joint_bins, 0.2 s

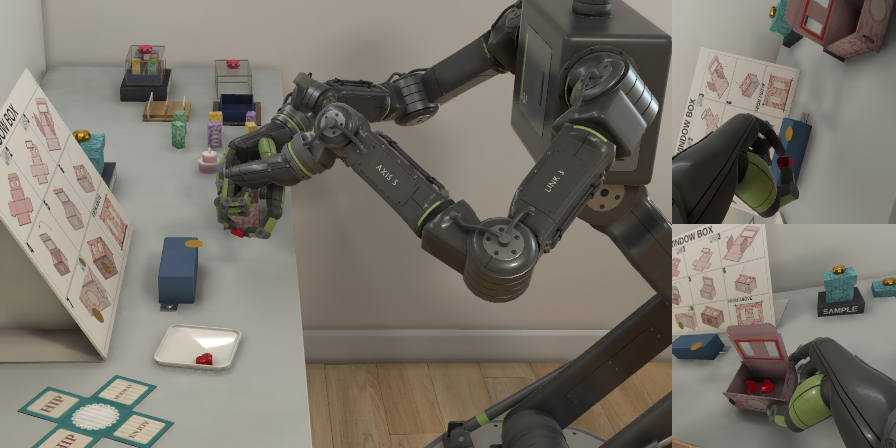R joints 43 33 -49 100 45 -46 72, 562 -30 857, 7 76 -64, 100 -9 1, 31, tips 15 20 124, 15 88 125, 6 45 63, -10 43 56, -22 42 51. L joints 49 42 -42 108 31 -75 5, 577 226 892, 35 33 -88, -83 54 -12, 8, tips 18 -31 107, 19 -62 108, 7 -44 65, -10 -42 57, -22 -41 52. Torso joints 342. Base. Camera 570 1713 1576, -8 -91 -41, -100 8 4

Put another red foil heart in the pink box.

128 128 128 128 128 128 128 44 128 128 128 128 128 128 128 128 128 128 128 128 128 128 128 131 124 121 135 134 134 112 0 128 128 128 128 128 128 128 128 128 128 128 128 128 128 128 128 128 128 128
